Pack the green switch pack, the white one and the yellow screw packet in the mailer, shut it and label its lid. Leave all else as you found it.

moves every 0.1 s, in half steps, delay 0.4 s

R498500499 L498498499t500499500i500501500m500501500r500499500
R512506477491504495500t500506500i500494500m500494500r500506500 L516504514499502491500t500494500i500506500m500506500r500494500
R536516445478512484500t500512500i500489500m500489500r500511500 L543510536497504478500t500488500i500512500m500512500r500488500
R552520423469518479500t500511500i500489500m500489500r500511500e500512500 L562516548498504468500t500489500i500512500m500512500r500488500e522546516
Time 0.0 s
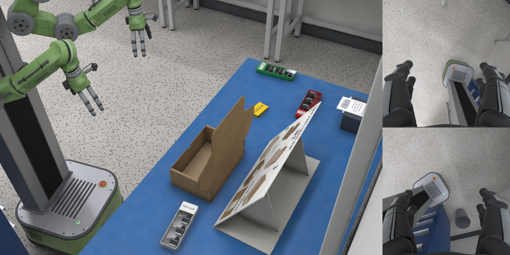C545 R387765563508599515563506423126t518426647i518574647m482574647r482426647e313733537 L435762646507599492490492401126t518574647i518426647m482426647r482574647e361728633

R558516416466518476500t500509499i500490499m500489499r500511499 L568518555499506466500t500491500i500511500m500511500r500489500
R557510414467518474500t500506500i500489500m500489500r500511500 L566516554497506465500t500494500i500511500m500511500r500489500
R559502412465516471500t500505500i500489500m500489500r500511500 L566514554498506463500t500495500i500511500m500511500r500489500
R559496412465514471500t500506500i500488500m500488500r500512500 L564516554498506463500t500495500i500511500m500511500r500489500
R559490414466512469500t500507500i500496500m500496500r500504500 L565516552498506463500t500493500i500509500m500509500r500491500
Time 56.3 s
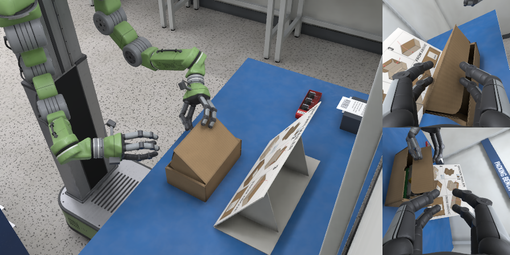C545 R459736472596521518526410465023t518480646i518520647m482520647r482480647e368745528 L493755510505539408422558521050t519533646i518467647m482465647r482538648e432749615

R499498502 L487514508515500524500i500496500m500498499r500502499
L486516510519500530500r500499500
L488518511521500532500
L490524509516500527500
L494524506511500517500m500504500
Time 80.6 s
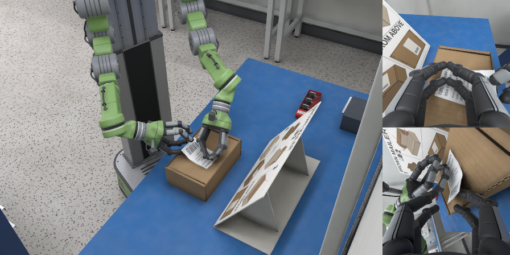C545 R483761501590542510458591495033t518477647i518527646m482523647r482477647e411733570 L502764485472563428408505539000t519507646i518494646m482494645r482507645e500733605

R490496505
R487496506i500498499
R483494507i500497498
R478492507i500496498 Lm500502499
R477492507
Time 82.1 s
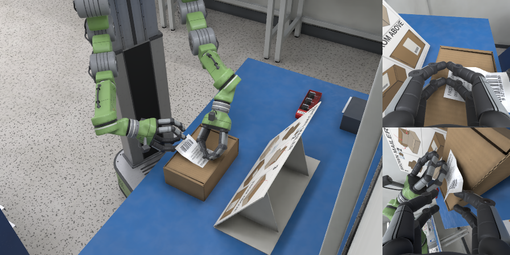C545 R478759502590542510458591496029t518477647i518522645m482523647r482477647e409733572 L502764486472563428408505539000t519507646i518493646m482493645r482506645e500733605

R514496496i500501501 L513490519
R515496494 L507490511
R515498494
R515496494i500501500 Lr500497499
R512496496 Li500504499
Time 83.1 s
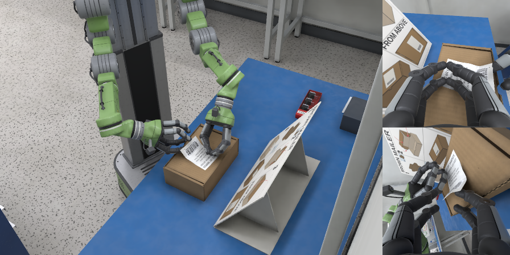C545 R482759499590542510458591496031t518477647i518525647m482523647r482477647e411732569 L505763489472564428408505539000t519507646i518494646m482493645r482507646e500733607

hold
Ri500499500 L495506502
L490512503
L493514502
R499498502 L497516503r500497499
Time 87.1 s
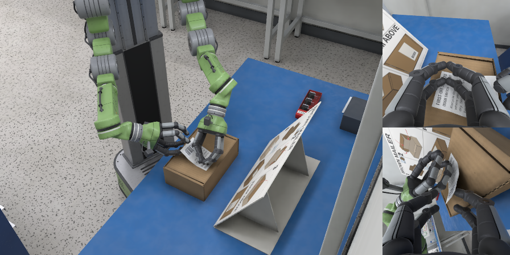C545 R481759497590542510458591496029t518477647i518523647m482523647r482477647e410732567 L499763481472564428408505539000t519507646i518494646m482493645r482506645e499731601

L504520506
L499520502t500498499
L499522502
hold
hold
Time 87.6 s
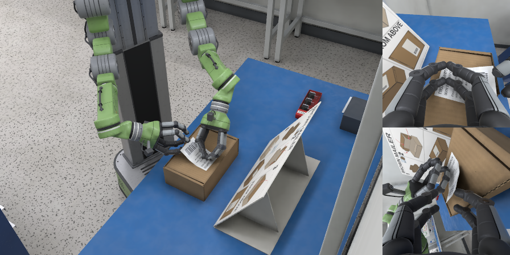C545 R481759498590542510458591496029t518477647i518523647m482523647r482477647e410732568 L501764485472563428408505539000t519507646i518494646m482493645r482506645e499732604

R500500500 Lm500503499
R496500501
R493500502
R495500502
R495500502
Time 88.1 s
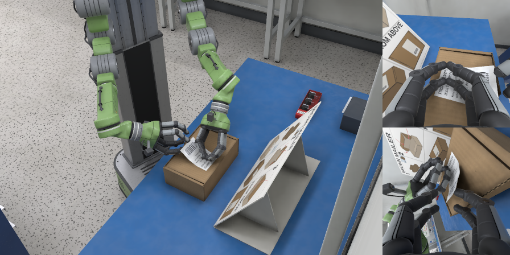C545 R481759498590542510458591496029t518477647i518523647m482523647r482477647e410732567 L501764485473563427408505539000t519507646i518494646m482494645r482507645e499732604

R493500502
R493500502
R495500502
hold
hold
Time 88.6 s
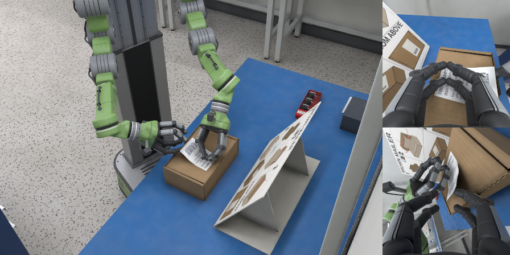C545 R479759499590542510458591496029t518477647i518523647m482523647r482477647e410732568 L501764485472563427408505539000t519507646i518494646m482494645r482507645e499732604

hold
R495500502
R492500504
R490500503 L494522506t500500499i500500499m500499500r500501500
R489498501 L489520509t500504500i500496500m500496501r500504501
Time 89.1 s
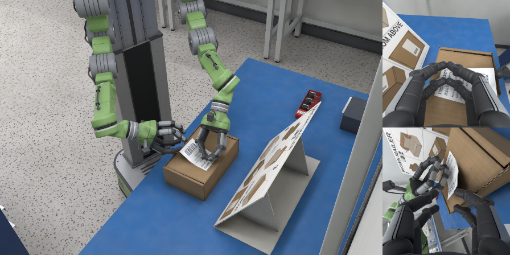C545 R478759499590542510458591496029t518477647i518523647m482523647r482477647e410732568 L501764485473563427408505539000t519507646i518494646m482494645r482507645e499732604

R480494497 L489520509t500512501i500488501m500488502r500513502
R468488493t500497500i500502500m500503500r500498500 L489520509t500506501i500493501m500493502r500510502
R461482489t500491500i500508500m500508500r500492500 L489520509t500508500i500490500m500488501r500515502
R459474484t500486500i500513500m500513500r500487500 L490520509t500503500i500496500m500491502r500513503
R453460469t500488500i500513500m500513500r500487500 L491520508t500508500i500492500m500486502r500518503
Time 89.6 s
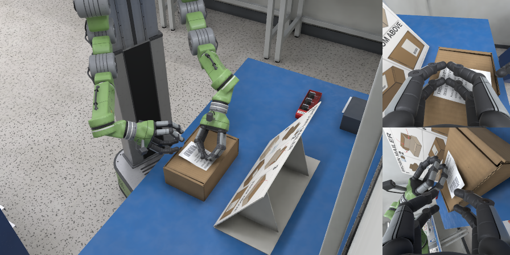C545 R475758499590542510458591496029t518477647i518523647m482523647r482477647e409732569 L500764485473563427408505539005t519511646i518490646m482490645r482508645e499733605

R448446459 L492520506t500503500i500496500m500490502
R444438453 L491520508t500507500i500492500m500484502r500523503
R448440455 L491520508t500502500i500497500m500488502r500521504
R467462472 L491522508t500507500i500493500m500483501r500527503
R490486492 L489522509t500503500i500497500m500490501
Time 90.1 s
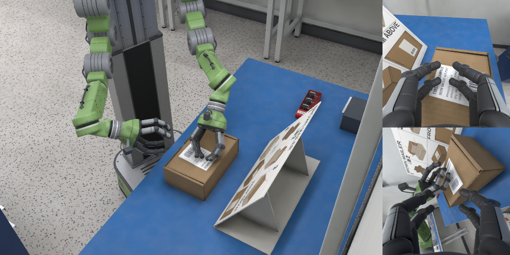C545 R463749492590542510458591496057t518463647i518536647m482537647r482464647e405726563 L498764486473563427408506539026t519522647i518479647m482480646r482515644e498734606

L489522509t500507500i500493500m500486500r500531503
L489522509t500503500i500497500m500493500
L489522509t500507500i500493499m500490499r500532501
R500500500 L489522509t500504500i500496500m500501500r500527501
L489522509t500507500i500493500m500501500r500530500
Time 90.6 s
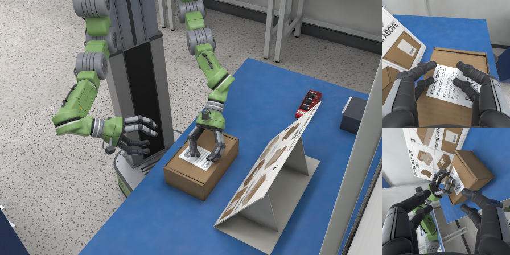C545 R455741486590542510458591496059t518462647i518538647m482538647r482462647e403721556 L497764487473563427408505539040t519528647i518472647m482465647r482526644e497734607

L489522509t500504500m500504500
L486522510t500506500i500493500m500499500r500530499
L483522511t500503500i500496500m500500499r500529499
L483524511t500506500i500493500m500495500r500531498
L485524507t500503500i500497500m500498500r500527498
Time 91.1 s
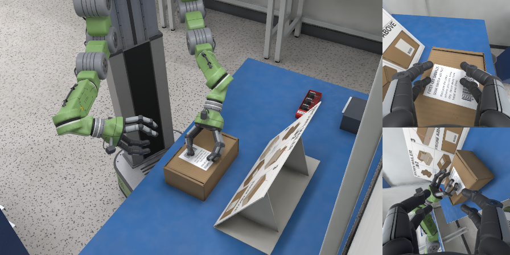C545 R456741486590542510458591496059t518462647i518538647m482538647r482462647e403721556 L496764487472563427408504539056t519537647i518464647m482460647r482537645e497734608

L485524506t500507500i500493500m500493501r500531497
L484524505m500495500
Lr500531496
hold
hold
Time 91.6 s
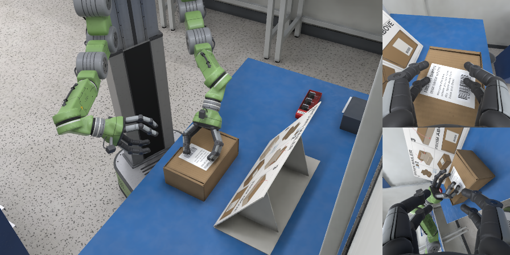C545 R456741486590542510458591496059t518462647i518538647m482538647r482462647e403721556 L494764488472563428408504539070t519543647i518457647m482457647r482545646e496735609

Lr500525496
hold
Lr500521497
hold
Lr500519498
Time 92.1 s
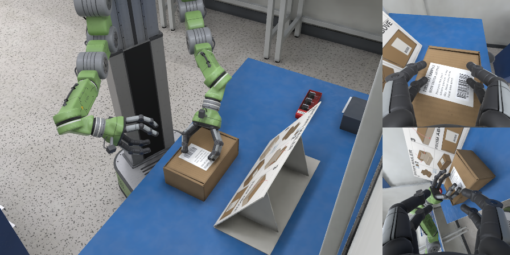C545 R456741486590542510458591496059t518462647i518538647m482538647r482462647e403721556 L494764489471563428408504540078t519547647i518453647m482453646r482552646e496735609

R494500498 Lr500518498
R492502497 Lr500517499
hold
Lr500516499
Lr500515500
Lm500501501r500515500
L492520499r500514500
L496514501m500501500r500513499
L498504506499502497500
L498492512499510497500r500511499
L502484520499518497500r500506499
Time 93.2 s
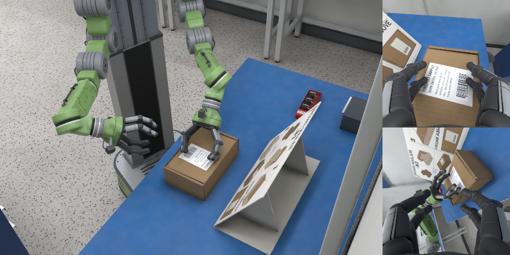C545 R455741486590542510458591496059t518462647i518538647m482538647r482462647e403721556 L494764489471563428409503540078t519547647i518453647m482453647r482551647e496734609

L510484527500522500500r500493500
L515496530500518500500r500487500
L512508525r500487500
L506518515500502500500
L500520506
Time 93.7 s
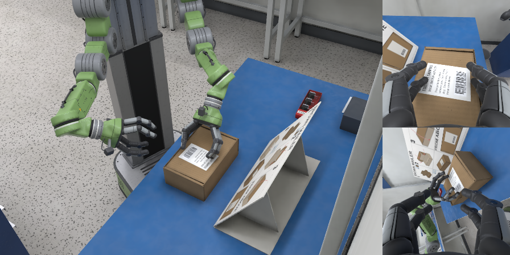C545 R455741485590542510458591496059t518462647i518538647m482538647r482462647e402721556 L494762493462564433415504552078t519547647i518453647m482454647r482558646e498734609

L499516502
Lr500498501
Lt500498500i500503500m500502500r500495501
Lt500497500r500496501
Lt500495500i500510500m500511500r500488501
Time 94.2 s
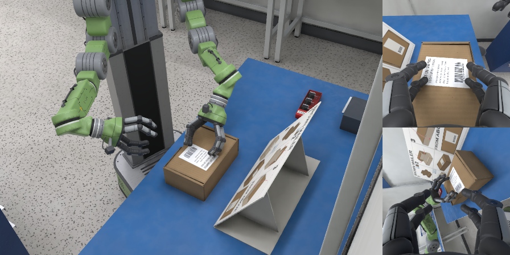C545 R455741486590542510458591496059t518462647i518538647m482538647r482462647e403721556 L495765496460563434416504554078t519547647i518453647m482453646r482549646e499735611

Lt500485499i500524497m500526497r500473498
Lt500477496i500534492m500537493r500461493
Lt500504500i500493500m500495500r500499500
Lt500512501i500481502
Lr500522504
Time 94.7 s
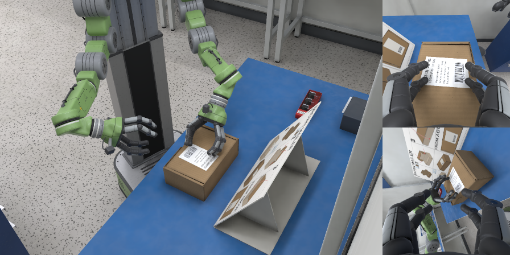C545 R455741486590542510458591496059t518462647i518538647m482538647r482462647e403721556 L495765496460563434416503554052t519537646i518469646m482468645r482541646e499735611

Lm500481501r500520502
Lm500486501r500519502
Lm500493500r500519501
Lm500501500r500520500
Lt500498500i500502500m500505500r500506500
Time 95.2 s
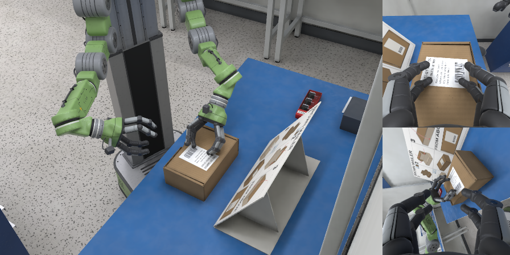C545 R455741486590542510458591496059t518462647i518538647m482538647r482462647e403721556 L496764495460563434416504554070t519544647i518457646m482458646r482536646e499735611

Lm500505500r500500501
Lm500505500r500498500
Lt500495500i500507500m500508500r500493500
Lt500487499i500519498m500519499r500481498
Lt500476495i500534492m500535493r500466492
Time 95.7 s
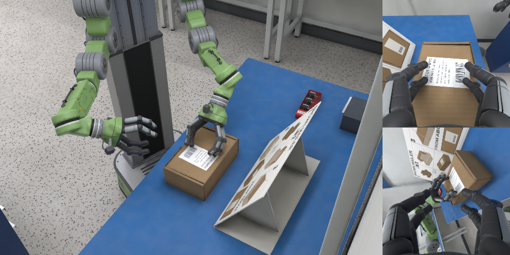C545 R455741486590542510458591496059t518462647i518538647m482538647r482462647e403721556 L496764495460563434416503554069t519542647i518458646m482454646r482543646e499735611

Lt500501500i500497500m500503500r500498500
Lm500493501r500509502
Lm500483503r500519504
Li500491501m500484502r500518503
Lt500502500m500487501r500517502
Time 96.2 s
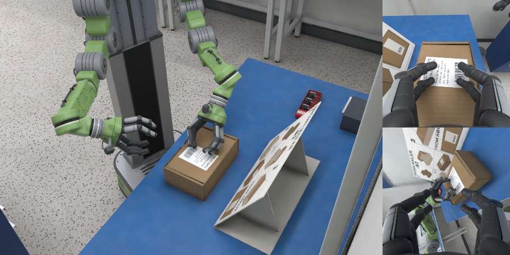C545 R455742486590542510458591496059t518462647i518538647m482538647r482462647e403721556 L496765495461564434416504554028t519525644i518481643m482475644r482521643e499735611

L499514504m500490501r500517502
Lt500498500i500502500m500501501r500504502
Lt500493499i500510499m500513499r500493500
Lt500485498i500521496m500525496r500481497
Lt500479495i500530492m500535491r500471492
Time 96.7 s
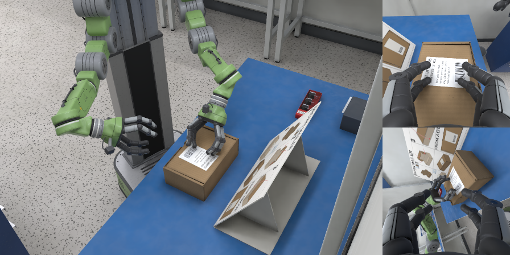C545 R455741486590542510458591496059t518462647i518538647m482538647r482462647e403721556 L496765495461563433416504554061t519539646i518462647m482457647r482535645e499735611

Lt500502501i500496501m500500501r500501501
Lr500511503
Lm500481505r500520506
Lm500484503r500518504
Lm500486502r500517503
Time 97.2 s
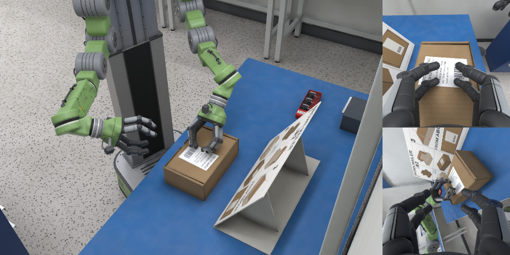C545 R454741486590542510458591496059t518462647i518538647m482538647r482462647e403721556 L495765496460564434416503554021t519521644i518484642m482484642r482518642e499735611

Lm500489501r500517502
Lt500499500i500502500m500500501r500504501
Lt500493499i500510498m500513498r500491499
Lt500485497i500522495m500526494r500478495
Lt500477493i500531489m500537488r500467489
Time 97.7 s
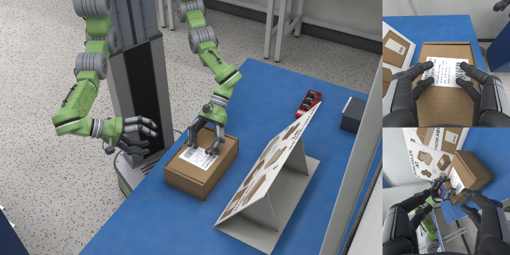C545 R455741486590542510458591496059t518462647i518538647m482538647r482462647e403721556 L496764495461563433416504554050t519533647i518467646m482464647r482530646e499735611

Lt500485496i500520494m500523493r500475493
Lt500509503i500486505m500486505r500513505
Li500478508m500478508r500527509
Lm500478507r500530508
Lm500483504r500526505
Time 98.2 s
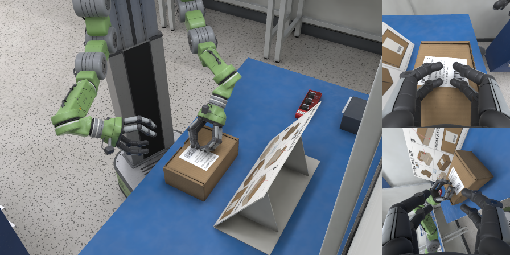C545 R455741486590542510458591496059t518462647i518538647m482538647r482462647e403721556 L495766496460564434416504554002t519512641i518494639m482494639r482507639e499735611

Lm500487502r500523503
Lt500499500i500502500m500500501r500504502
Lt500493498i500511497m500513497r500489498
Lt500484495i500522493m500526492r500476493
Lt500478491i500531487m500535485r500465486
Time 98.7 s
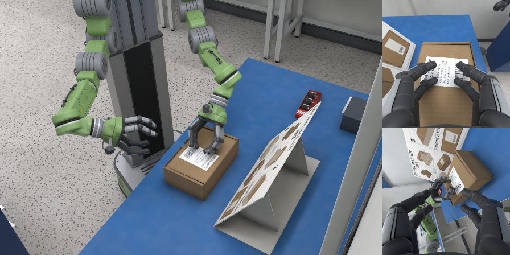C545 R455741486590542510458591496059t518462647i518538647m482538647r482462647e403721556 L496764495461563433416504554039t519528647i518472646m482471647r482528646e499735611

Lt500483494i500523491m500525490r500470489
Lt500509504i500486506m500485506r500512505
Lt500513506m500482508r500517508
Lt500509505i500484507m500486507r500515508
Lm500489505r500512506
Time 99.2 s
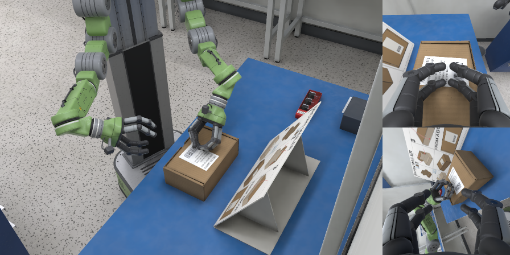C545 R455742486590542510458591496059t518462647i518538647m482538647r482462647e403721556 L495766496460564434416503554000t519509640i518498638m482496638r482507639e499735611

Lt500497501i500502501m500497503r500504504
Lt500495498i500509497m500505499r500496499
Lt500487495i500520492m500517494r500485494
Lt500499500i500500501m500499501r500503501
Li500495503r500505503
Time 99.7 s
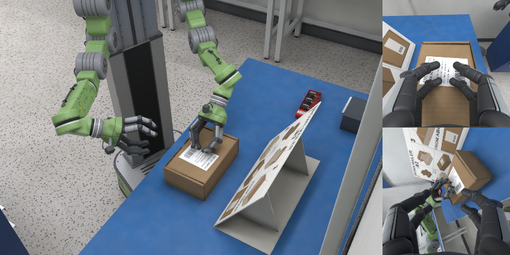C545 R455741486590542510458591496059t518462647i518538647m482538647r482462647e403721556 L496765496461564433416504554023t519519647i518480647m482484645r482515645e499735611

Lt500501501i500499502m500500501r500501502
Lt500491497i500513495m500509498r500491498
Lt500485494i500522490m500516493r500485493
Lt500502502i500495502m500494503r500508503
Lm500491504r500511504
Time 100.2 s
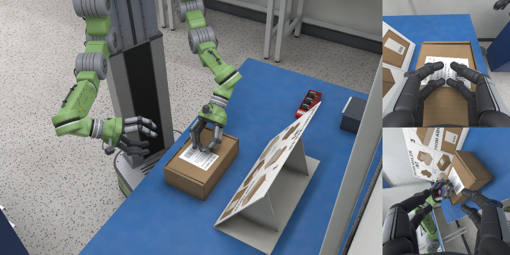C545 R455741486590542510458591496059t518462647i518538647m482538647r482462647e403721556 L496765495461564434416504554013t519515646i518486646m482491644r482508643e499735611

Lt500506503
Lm500491504r500511505
Lm500490504r500511505
L499506504m500489504r500512505
L499494504m500489504r500512505
